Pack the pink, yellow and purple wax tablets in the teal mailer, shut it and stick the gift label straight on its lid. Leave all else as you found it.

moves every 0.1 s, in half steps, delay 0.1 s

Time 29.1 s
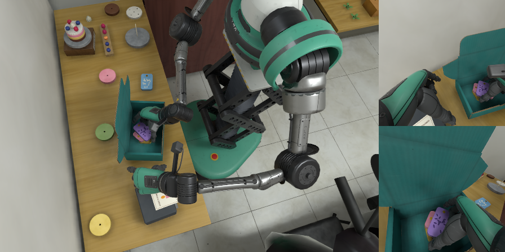C566 R473737353473592473428500570065t515492624i515602625m506544568r490541559l479539554e511687433 L482709309493588547600503509066t515508624i515399625m507456574r490460566l479461560e591681302

R499490502r500500504l500500502 L490500497
R499478502r500500502e485488502 L479498494
R502462501500498500500r500500502l501500502e468474503 L469498491
R501446502e457464506 L465500490
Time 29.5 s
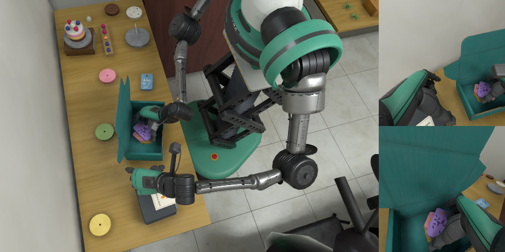C566 R473734353473593473428500570066t515492624i515602625m506544574r490540565l478539557e509686433 L479709308493588547600503509066t515508624i515399625m507456574r490460566l479461560e588681302

R507432512498492501500l500500502e444458519 L467500490
R512424522497486503500l500500502e437454536 L473498492
R518430532495482503500e447464547 L484498497
R519442535495480503500
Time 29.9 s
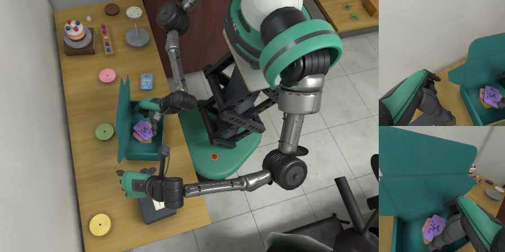C566 R475719356474591469423500564066t515492624i515602625m506544574r490540566l478539559e496676440 L472709306493588547600503509066t515508624i515399625m507456574r490460566l479461560e580681302

R517458528495484503500
R513474520497488503500
R507488511498494501500
R501496502
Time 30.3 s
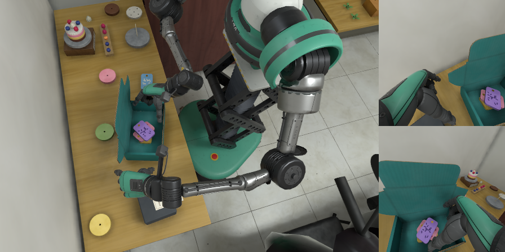C566 R478711362475590463417500555066t515492624i515602625m506544574r490540566l478539560e492675447 L472709306493588547600503509066t515508624i515399625m507456574r490460566l479461560e580681302

hold
hold
L490500497
L477500493502498499500
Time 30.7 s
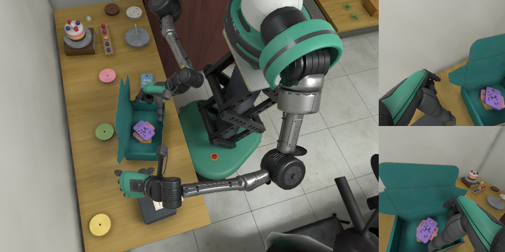C566 R478711362476590463417500555066t515492624i515602625m506544574r490540566l478539560e492675447 L472709306493588547600503509066t515508624i515399625m507456574r490460566l479461560e579681302

L453498488502494499500
L434500485502492499500
L414500479502490499500
L405500476503488497500
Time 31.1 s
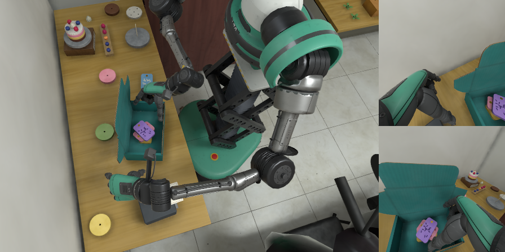C566 R478711362475590463417500555066t515492624i515602625m506544574r490540566l478539560e492675447 L463709303492587548599502512066t515508624i515399625m507456574r490460566l479461560e571681303

L409498477502486499500
L423498479502488499500
L446498486502492499500
L467498492500494500500
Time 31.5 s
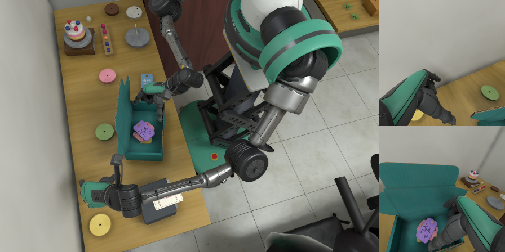C566 R478711362475590463417500555066t515492624i515602625m506544574r490540566l478539560e492675447 L442709298490586550598499521066t515508624i515399625m507456574r490460566l479461560e548675308

L485500495
hold
hold
hold
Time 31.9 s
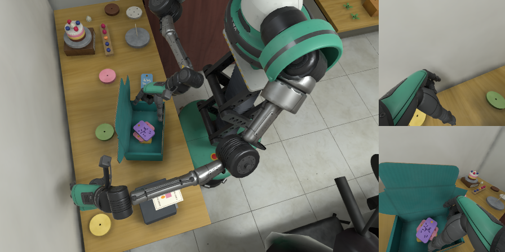C566 R478711362476590463417500555066t515492624i515602625m506544574r490540566l478539560e492675447 L439709298489586549597499523066t515508624i515399625m507456574r490460566l479461560e546674309

B497498501
B487493505
B474485510
B464479515
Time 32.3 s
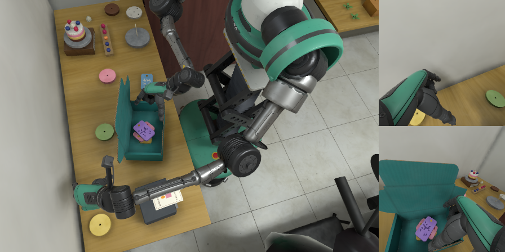C566 R480712363476590463416500555066t515492624i515602625m506544574r490540566l478539560e494675448 L442710298489586550597499524066t515508624i515399625m507456574r490460566l479461560e549674310

B458475517
B457475517
B463478515
B473484512
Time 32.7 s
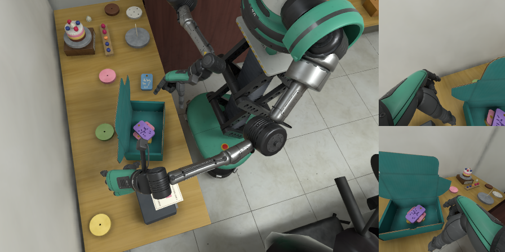C566 R500710376478589461413500550066t515492624i515602625m506544574r490540566l478539560e508675462 L465708310485586548596500529066t515508624i515399625m507456574r490460566l479461560e571674327

B486491506
hold
hold
hold
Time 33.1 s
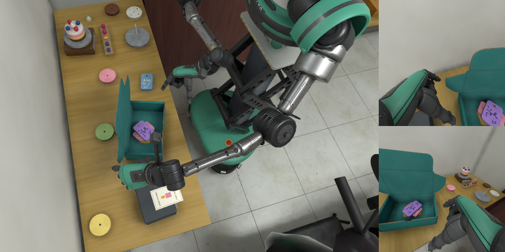C566 R502711378478589461413500549066t515492624i515602625m506544574r490540566l478539560e510675464 L469708311485586548595500530066t515508624i515399625m507456574r490460566l479461560e575674330

hold
hold
hold
hold
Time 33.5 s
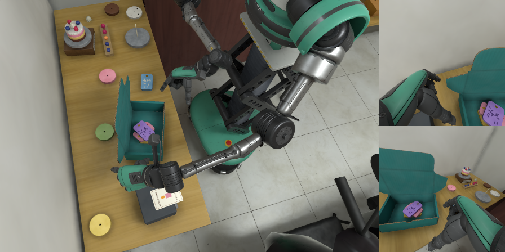C566 R502711378478589461413500549066t515492624i515602625m506544574r490540566l478539560e510675464 L468708311485586548595500530066t515508624i515399625m507456574r490460566l479461560e574674330

hold
hold
Ri500499500 L499498502t500499500
R498500499501496502500t500506500i500493500 L494486507497502503500t500494500i500505500
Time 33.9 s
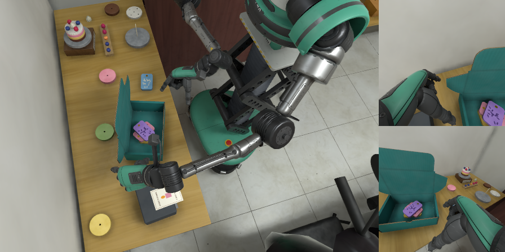C566 R502711378478590461413500549066t515492624i515601625m506544574r490540566l478539560e510675464 L468709311485586548595499530066t515508624i515399625m507456574r490460566l479461560e574674330

R495504496502490507500t500512500i500488500 L486474513493504504500t500488500i500511500
R490510491505480512500t500511500i500488500 L477454527485508508500t500488500i500511500
R486514485508472517500t500510500i500488500 L473436542477512514500t500489500i500511500
R480518482508464521500t500512500i500487500 L476420562473514521500t500488500i500512500
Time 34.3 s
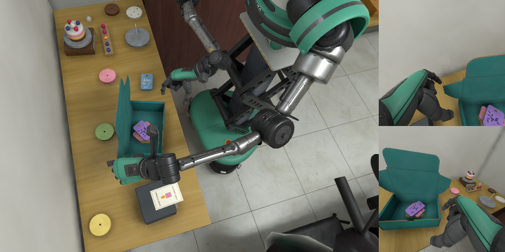C566 R500712376477589461408493539048t515503625i515588625m506544574r490540566l478539560e509674465 L465702315483589542596507526048t515496624i515410625m507456574r490460566l479461560e573673330

R478522481509458526500t500512500i500488500 L481410578470514524500t500487500i500511500
R478522481506456529500t500510500i500488500e480476519 L490412591469514526500t500489500i500511500
R478524481504456528500t500509500i500488500e480476519 L496418597471514527500t500491500i500512500
R480522482503460524500t500509500i500495500e484482518 L497434593476514524500t500491500i500512500
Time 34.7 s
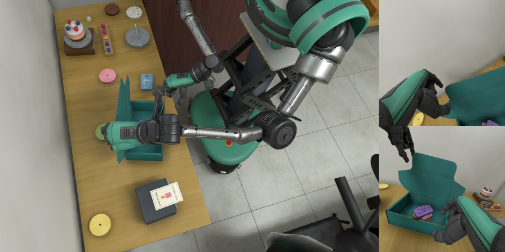C566 R496717372472587459404473510027t515516625i515573625m506544574r490540566l478539560e506670468 L461684331470592524595528512027t515482625i515424626m507456574r490460566l479461560e576675330

R484518485500468521500t500509500i500495500e489488517 L497448580482512518500t500491500i500506500
R488510490500476515500t500501499i500496499 L497466560488508511500t500500499i500503499
R493508496500484508500t501505498i501490498m500500499r500500498l501500499 L499478537492506506500t500495498i501509498m499500499r500500499l500500499
R497504497t500504500i500498500m500500501r500499500l501500500 L501490519497504503500t499500500i500501500m499500501r500499500
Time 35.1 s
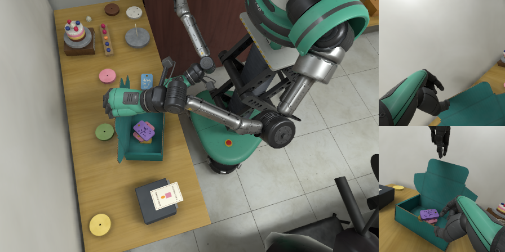C566 R492720369470583453409461489016t515524624i515566625m506544574r490540566l478539560e503667471 L460674346460591515592540500015t515475624i515434625m507456574r490460566l479461560e576677331

R499500498499498502500t500506500i500497500m499500500r500500499l500500499 Lt500494499i500504499m499500500r500500499
Rt501509498i501494498m500500497r500500497l500500498 Lt501490498i501507498m500500497r500500497l500500498
Rt500500501i500502500m500500501r500500501l500500501 Lt500500501i499498501m500500501r500500501l500500501
Rr500500501l500500501 Lt500501501i500499501m500500501r500500501l500500501
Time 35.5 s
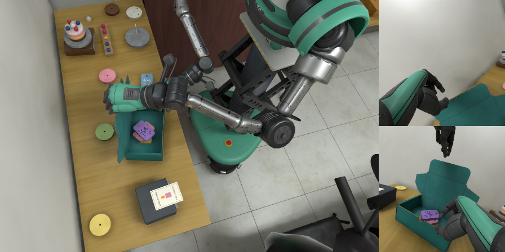C566 R492721368470583453409460487004t516532623i516559624m506543572r490540564l479539558e503666472 L460673348460590515591541499004t516467623i516441624m506457572r490460564l478461558e576677332

R500504500t499496501i499506502m500500502r500500502 L500506500t499505502i499494502r500500502
R500510500t500502500i500500501 L500516500499500502500t500499500i500501500
R502520499t500507500i500497501 L501528498t500495500i500504500
R502526499t500506500i500495500 L501534498t500494500i500505500
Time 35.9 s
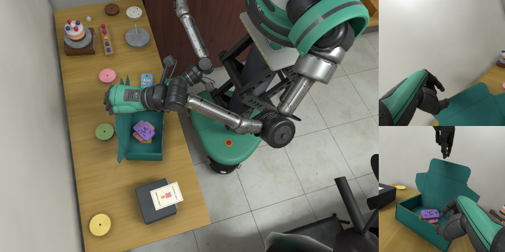C566 R492722368470583453409460487009t515530624i516564626m506543574r490540566l478539559e503667471 L460675348459590515591542499009t515470624i515437625m506457574r490460566l478461560e577678332

R501530498t500505500i500494500 L501538498i500505500
R500530500t500505500i501494500 L500540500t500496500i501505500
R499524502t500505500i501494500e506506493 L500532500t500496500i501505500
R500514500t500505500i501494500e504500495 L500520500t500496500i501505500
